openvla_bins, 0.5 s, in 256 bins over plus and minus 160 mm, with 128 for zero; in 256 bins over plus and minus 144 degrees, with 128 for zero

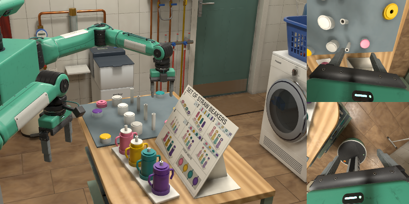R -287 138 1148, -2 91 41, -30 38 -87, 110. L 40 -37 1773, -1 91 41, 99 -5 13, 76. Base. Camera 873, 2 -91 -41

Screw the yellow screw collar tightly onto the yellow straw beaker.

128 128 128 128 128 128 255 172 119 213 128 111 120 176 128 128 128
